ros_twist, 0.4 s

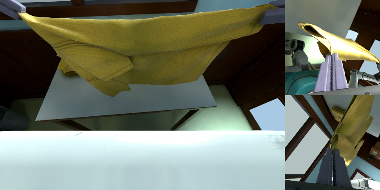R 362 -236 1163, 45 83 -31, -84 28 -47, 3. L 366 231 1168, 7 -70 -71, 55 -57 62, 2. Base. Head 0 60. Camera 138 0 1256, 50 0 -87, 0 -100 0

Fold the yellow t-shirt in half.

right_twist: {linear: {x: -0.001, y: -0.003, z: 0.000}, angular: {x: 0.00, y: 0.00, z: 0.00}}
right_gripper: {position: 0.000}
left_twist: {linear: {x: 0.001, y: -0.001, z: 0.001}, angular: {x: 0.00, y: 0.00, z: 0.00}}
left_gripper: {position: 0.000}
cmd_vel: {linear: {x: 0.076, y: 0.004}, angular: {z: 0.222}}
head: {pan: 0.00, tilt: 0.00}
